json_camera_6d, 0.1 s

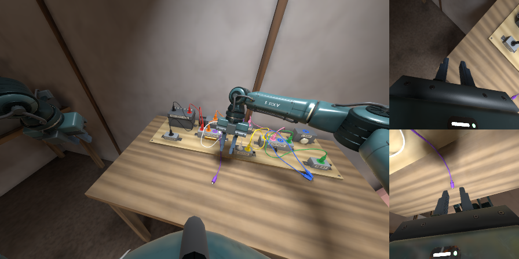R 128 79 521, -16 94 30, 91 25 -32, 26. L -379 35 436, -11 46 88, 96 -17 20, 26. Base. Head 0 38. Camera 505, 0 -79 -62
{"right": {"position": [0.128, 0.079, 0.521], "rotation": [0.376, -0.229, 0.898, 0.913, 0.254, -0.318], "gripper": 0.026}, "left": {"position": [-0.379, 0.035, 0.436], "rotation": [-0.241, -0.874, 0.422, 0.965, -0.168, 0.202], "gripper": 0.026}, "base": [0.000, 0.000, 0.000], "head": [-0.002, 0.664]}

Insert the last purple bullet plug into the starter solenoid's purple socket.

{"right": {"position": [0.111, 0.111, 0.520], "rotation": [0.380, -0.072, 0.922, 0.895, 0.282, -0.346], "gripper": 0.026}, "left": {"position": [-0.379, 0.035, 0.436], "rotation": [-0.240, -0.874, 0.422, 0.965, -0.168, 0.202], "gripper": 0.026}, "base": [0.000, 0.000, 0.000], "head": [-0.001, 0.664]}
